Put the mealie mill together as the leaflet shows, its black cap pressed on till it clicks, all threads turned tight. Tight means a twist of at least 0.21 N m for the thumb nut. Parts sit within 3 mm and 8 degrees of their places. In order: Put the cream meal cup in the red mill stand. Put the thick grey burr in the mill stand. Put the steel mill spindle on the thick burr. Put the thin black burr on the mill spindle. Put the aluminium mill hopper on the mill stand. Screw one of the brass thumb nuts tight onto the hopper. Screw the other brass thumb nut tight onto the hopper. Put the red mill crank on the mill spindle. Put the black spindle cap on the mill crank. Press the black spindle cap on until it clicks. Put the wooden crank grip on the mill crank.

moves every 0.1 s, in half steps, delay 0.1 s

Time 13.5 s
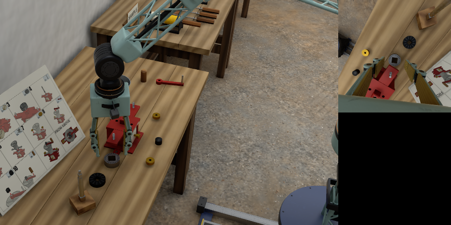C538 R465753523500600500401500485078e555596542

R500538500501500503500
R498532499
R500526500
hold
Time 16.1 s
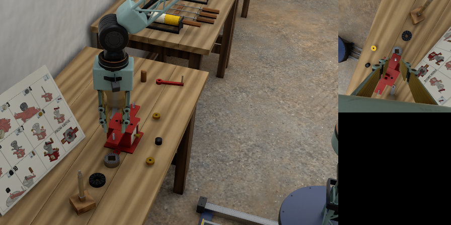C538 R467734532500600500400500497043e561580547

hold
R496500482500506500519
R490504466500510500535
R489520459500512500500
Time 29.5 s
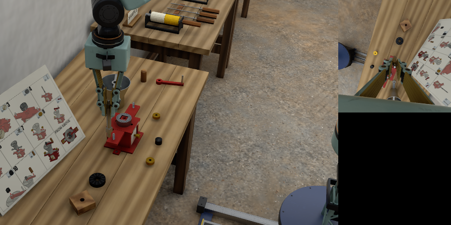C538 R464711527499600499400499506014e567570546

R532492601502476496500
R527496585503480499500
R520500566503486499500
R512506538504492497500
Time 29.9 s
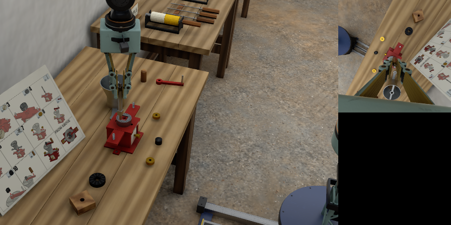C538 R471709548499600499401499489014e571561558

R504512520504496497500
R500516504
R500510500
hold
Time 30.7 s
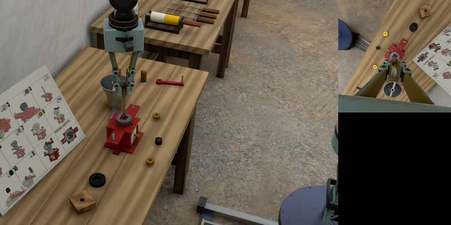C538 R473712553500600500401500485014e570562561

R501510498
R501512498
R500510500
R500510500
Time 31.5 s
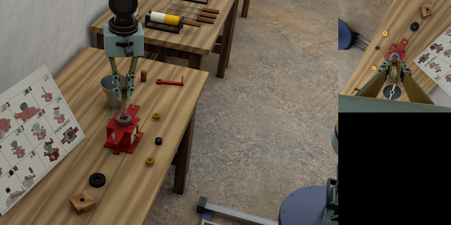C538 R473717553500600500401500484014e569564560

R500512500
R500512500
R500506500
R500502500
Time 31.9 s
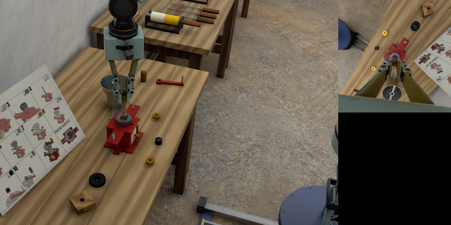C538 R473719553500600500401500484014e568565560

hold
hold
R500500500500500500512
hold
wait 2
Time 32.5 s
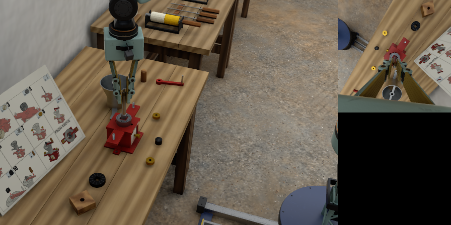C538 R473719553500600500401500484022e568566560

hold
hold
R500488500500500500503
R500466500
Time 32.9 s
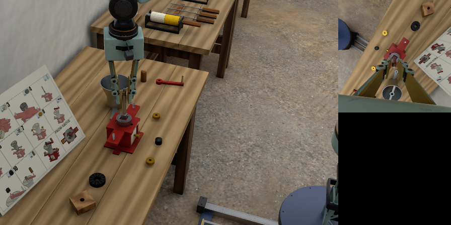C538 R473719553500600500401500484029e568566560

R500438500500500500505
R501414498
R494426477498500499512
R482466442
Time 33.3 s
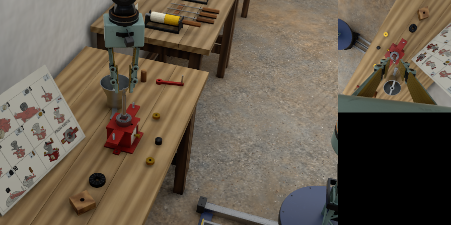C538 R473705553499600500401499484038e572559560

R471522420501500498508
R473560419
R477578426500500500506
R478584428
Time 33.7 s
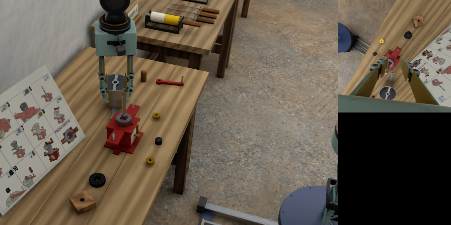C538 R468708539501600501401501484051e569565553

R476584428499500502506
R475584429
R475586429498500504505
R477584430
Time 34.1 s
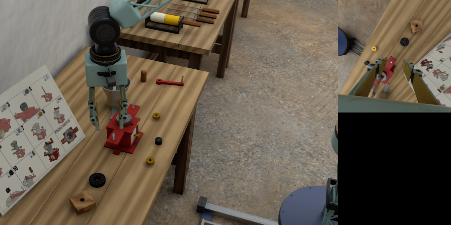C538 R462727523502600501401502484066e562580543

R478584428498500504506
R478584428
R480576436498500504503
R485562450
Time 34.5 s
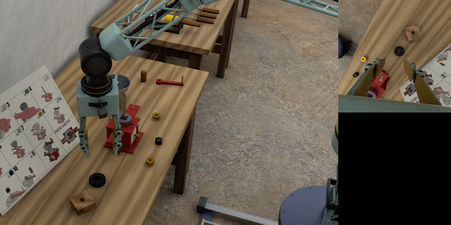C538 R458743508502600501401502484076e556598534

R488544465
R492528476
R495518484
R497510492
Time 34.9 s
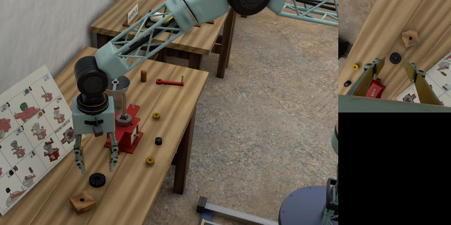C538 R455752501501600501401501484077e554609529

R499506497
hold
hold
hold
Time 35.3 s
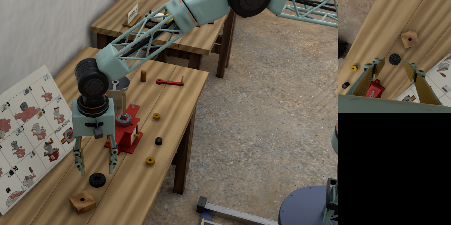C538 R455752501500600500401500484077e554610528

R500514500
R498528499
R498540499
R500542500
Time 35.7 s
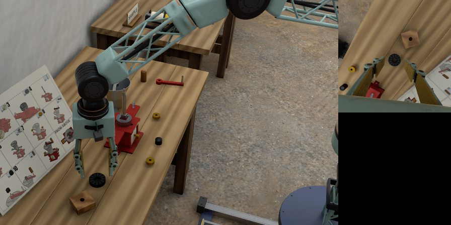C538 R455756501500600500401500484077e553611528

R500534500
R500526500
R500514500
hold
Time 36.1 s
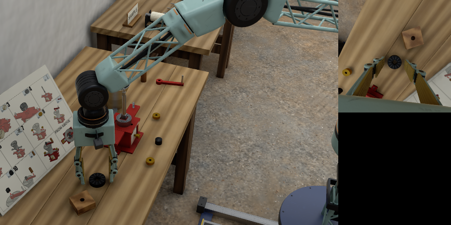C538 R455763501500600500401500484077e552617528

hold
R500498500500500500467
hold
hold
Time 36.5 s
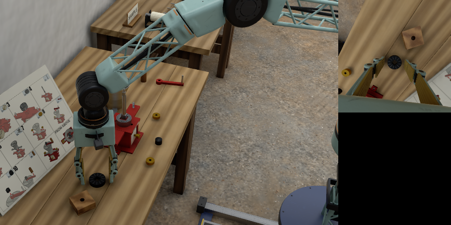C538 R455763501500600500401500484077e552617528

hold
hold
hold
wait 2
R499476502
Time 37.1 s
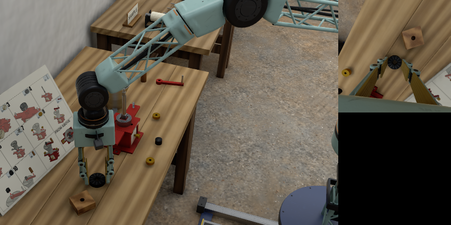C538 R455763501500600500401500484053e552617528

R500448504
R504414513500498500500
R511402528
R516398544499496497500
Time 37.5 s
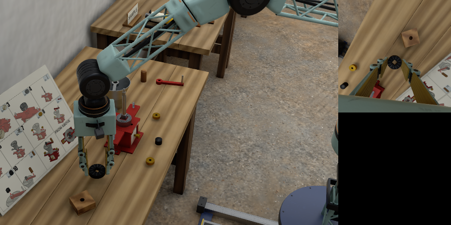C538 R455751503499600500401499483053e554609529

R519402556499494497500
R521408564500494496500
R523410570502494496500
R522410572502492496500
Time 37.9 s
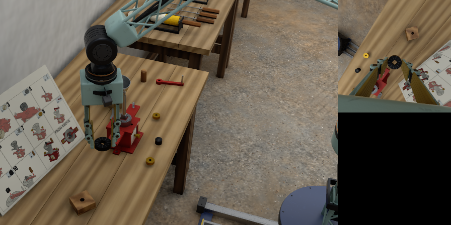C538 R460731515499600499402499480053e559589537

R522412572502492496500
R522412572502494496500
R523412570502494496500
R523410570502494496500
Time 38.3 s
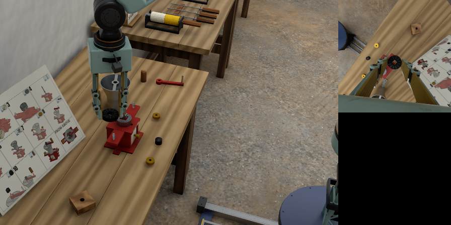C538 R465713529499600499403499475053e566572546

R524416572502492496500
R527440585502492496500
R528472590501492498500
R520512571501494498500
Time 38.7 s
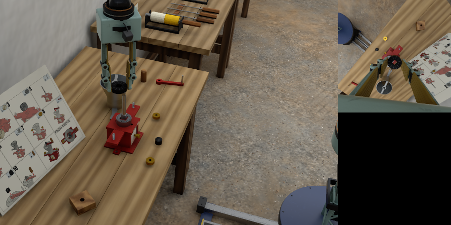C538 R470698546499600499405499470053e573558556

R512538539
R504544513504498497500
R501532503
R500514500
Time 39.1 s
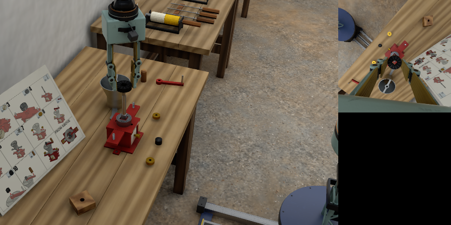C538 R473705553501600499406500467053e573558561

R500508500
hold
hold
hold
R500510500
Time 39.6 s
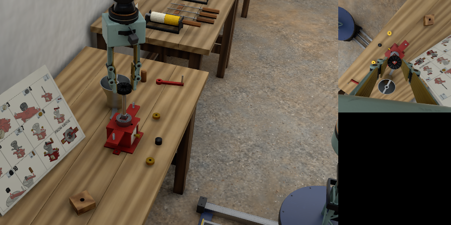C538 R473707553500600500406500467053e572559561

R500520500
R500526500
R501528498
R501538498
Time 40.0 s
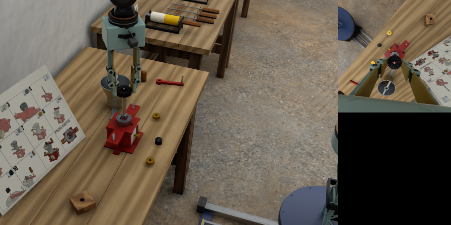C538 R473710553500600500406500467053e571561561

R500552500
R500564500
R500570500
R500562500
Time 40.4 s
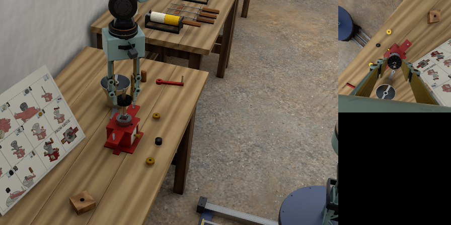C538 R473721553501600500406500467053e567567560

R502544501
R500522500
hold
hold
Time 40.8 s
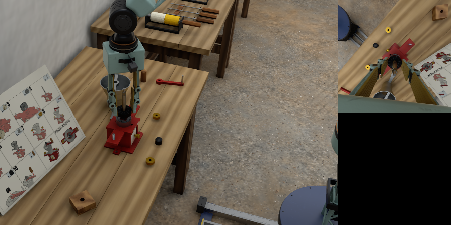C538 R473731553500600500406500467053e564572560

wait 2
R500502500
R500506500
R500508500
R500508500
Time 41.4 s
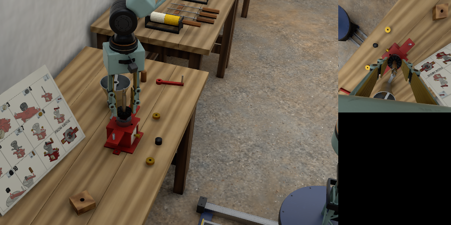C538 R473732553500600500406500467053e564573560

R500510500
R500512500
R502510501
R502508501
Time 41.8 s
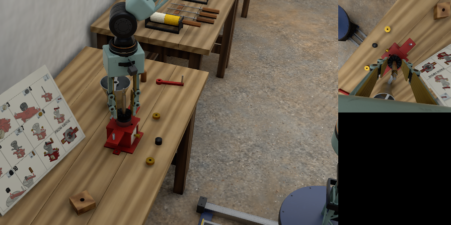C538 R473734553500600500406500467053e563574560

R500508500
R498510499
R498506499
R500498500
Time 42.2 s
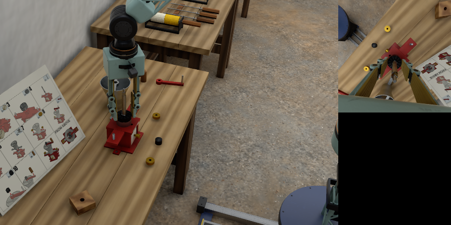C538 R473736553500600500406500467053e562575560

hold
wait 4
R500498500500500500513
R500500500
hold
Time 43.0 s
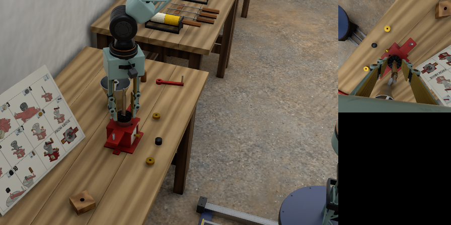C538 R473736553500600500406500467053e562575560

hold
hold
R500486500
R500462500500500500504
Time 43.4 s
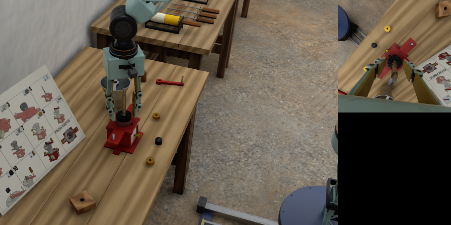C538 R473736553500600500406500467066e562575560

R500432500
R502408501500500500503
R500396500
R500390500
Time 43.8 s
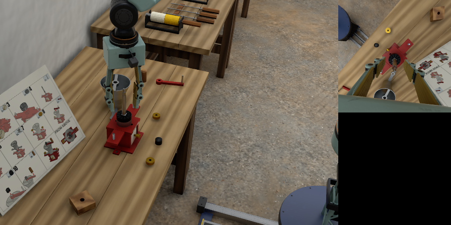C538 R473724553499600500406499467073e567567561

R495412515501502498500
R490446542501508498494
R484494568499512497500
R479532586499514497491
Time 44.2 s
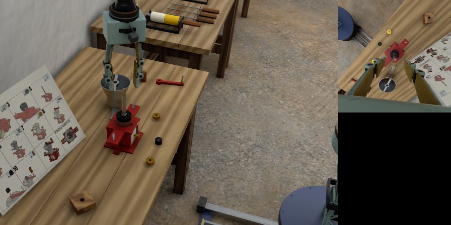C538 R472705557499600500405499469072e573558563

R475554595499516497500
R476560597500518500496
R477556596501518503500
R477554594501516503496
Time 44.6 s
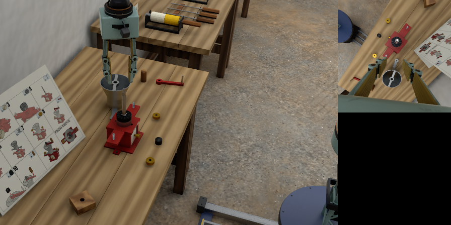C538 R467714576501600499402501481060e567567574

R475556595502516501500
R477556596502516501497
R480550584503514504500
R484538568503512504500
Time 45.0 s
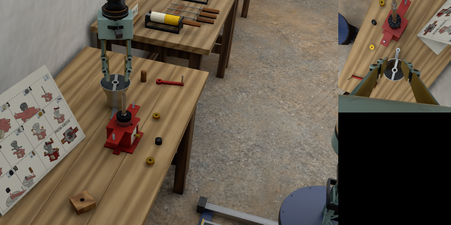C538 R463725596501600499400501493053e561578586

R488528546503508504500
R493522528504506502500
R496514512
R496508503
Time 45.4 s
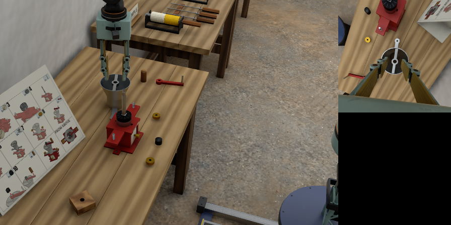C538 R460732607501600499400501499053e559585593

R500504500
hold
hold
R500500500
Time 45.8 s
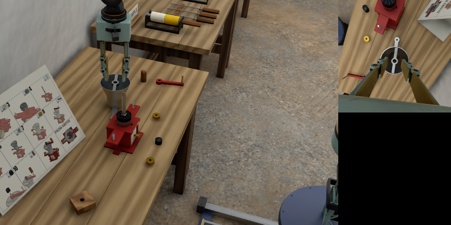C538 R460733607500600500400500500053e558585593

hold
R500510500
R500524500
R499532502
R499530502
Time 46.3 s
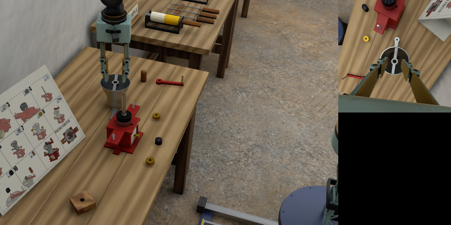C538 R460735607500600500400500500053e558587593

R500518500
R500508500
hold
R500500500500500500465
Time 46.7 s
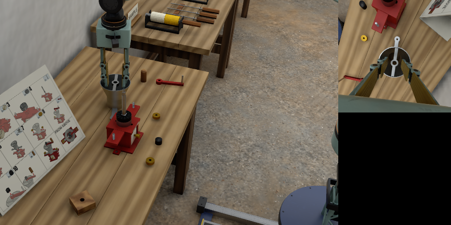C538 R460740607500600500400500500053e557589593

hold
hold
hold
hold
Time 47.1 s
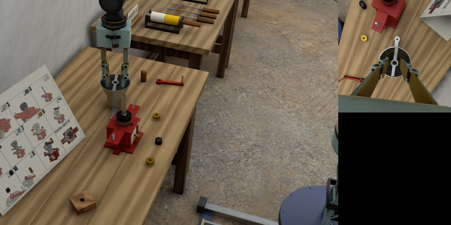C538 R460740607500600500400500500038e557589593

hold
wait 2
R500476500
R499450497
R502420487499502502500
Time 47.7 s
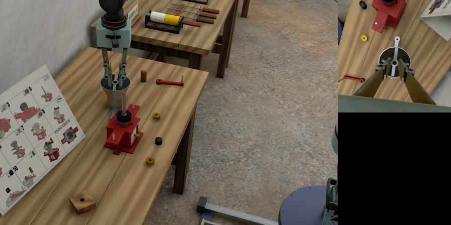C538 R460739607500600500400500500028e557588593

R506410474500504500500
R514406455501508498500
R514408440501510498500
R516414432499510497500
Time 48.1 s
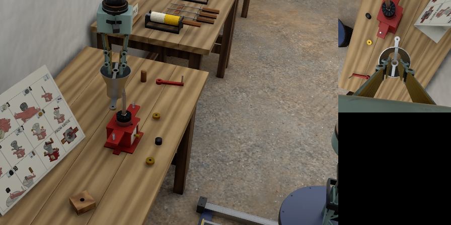C538 R461721602499600500400499503028e563576589

R519416431499510497500
R518416433499510497500
R516416432498510499500
R516416432498512499500
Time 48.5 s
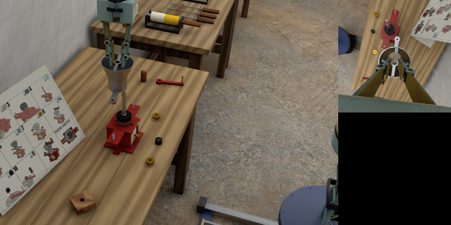C538 R465704588499600501401499510028e569563580

R516416432498512499500
R518418428499510497500
R519424427499510497500
R520442416499514497500
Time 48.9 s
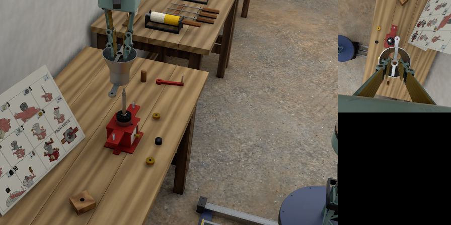C538 R468686573499600501402499519028e576553572

R523468411498514499500
R517516426498512499500
R514558451498508499500
R504592479
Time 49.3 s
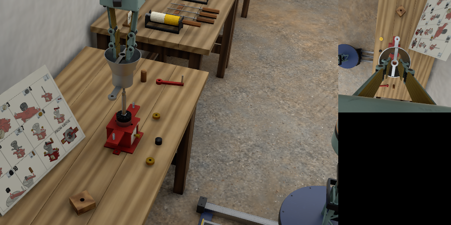C538 R472680556499600501404499528028e580548563

R501598494
R499584502
R501564503
R502540501
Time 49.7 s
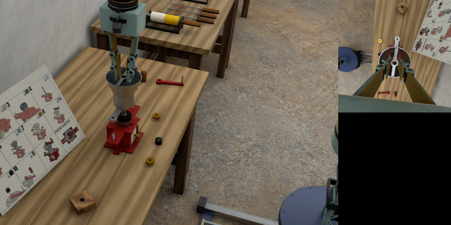C538 R473699553500600500404500529028e575556561

R500524500
R500512500
R500506500
hold
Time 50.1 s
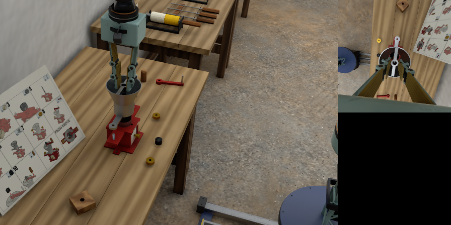C538 R473706553500600500404500529028e573559561

hold
hold
R500500500
R500504500
R502508501
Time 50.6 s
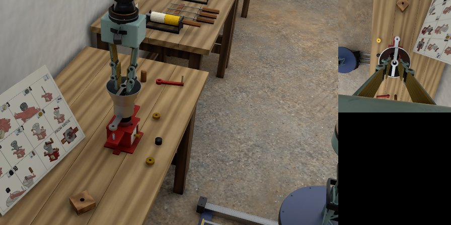C538 R473707553500600500404500529028e572559561

R503510499
R500510500
R500510500
R500510500
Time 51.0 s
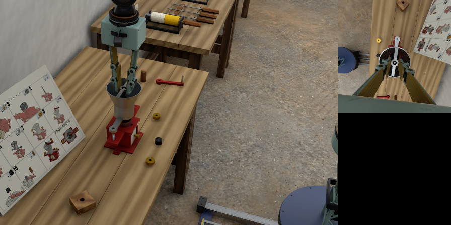C538 R473709553500600500404500529028e572560561

R500508500
R500508500
R500508500
R500508500
